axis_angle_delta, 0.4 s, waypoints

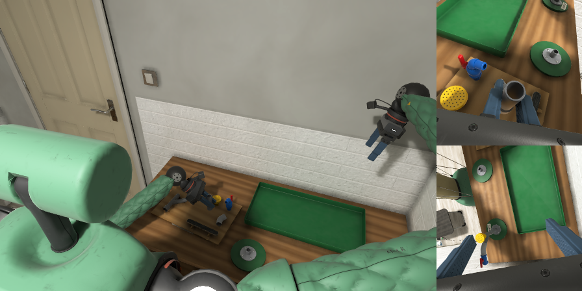R 784 -584 1247, -17 32 -93, 98 -6 -20, 110. L 689 -19 886, 6 -76 -65, -100 -8 -1, 20. Camera -123 -344 1854, 76 27 -59, 32 -95 -2

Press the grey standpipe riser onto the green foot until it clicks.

right position: 0.0 0.0 0.0
left position: -9.8 -13.1 -0.5; rotation: 0.01 0.03 -1.00 9.6; gripper: 0.0
